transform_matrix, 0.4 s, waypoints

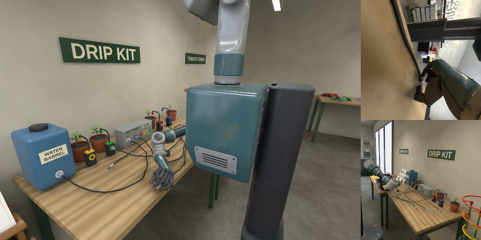R 306 -15 3, 4 71 -70, -100 6 1, 14, tips 17 26 107, 17 68 108, 6 43 75, -10 40 66, -22 39 60. Base. Camera -75 457 513, 48 -82 -31, -86 -51 2
matrix: -0.050 -0.998 0.037 0.306 -0.699 0.062 0.712 -0.015 -0.713 0.010 -0.701 0.003; gripper: 0.014; thumb: 0.017 0.026 0.107; index: 0.017 0.068 0.108; middle: 0.006 0.043 0.075; ring: -0.010 0.040 0.066; little: -0.022 0.039 0.060
base: 0.000 0.000 0.000

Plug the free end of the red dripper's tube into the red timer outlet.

matrix: -0.050 -0.998 0.038 0.306 -0.699 0.062 0.712 -0.014 -0.713 0.009 -0.701 -0.001; gripper: 0.007; thumb: 0.018 0.031 0.106; index: 0.018 0.063 0.108; little: -0.021 0.039 0.060
